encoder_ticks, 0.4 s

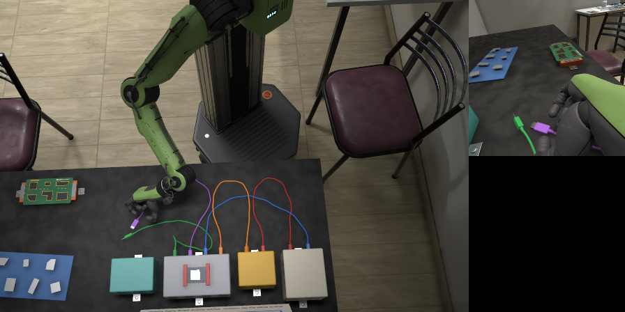R joints -19 48 84 -86 171, 256 -634 41, 34 -54 -77, -86 -52 -1, 18, tips 17 24 107, 17 70 108, 6 44 74, -10 40 66. Torso joints 744. Base. Camera 742 -588 1471, -31 21 -93, 60 80 -2
1831,2592,3005,1071,3989,18,17,24,107,17,70,108,6,44,74,-10,40,66,744,0,0,2048

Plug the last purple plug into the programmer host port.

1915,2564,2870,1070,3936,9,17,31,105,18,61,105,6,44,72,-10,41,64,744,0,0,2048
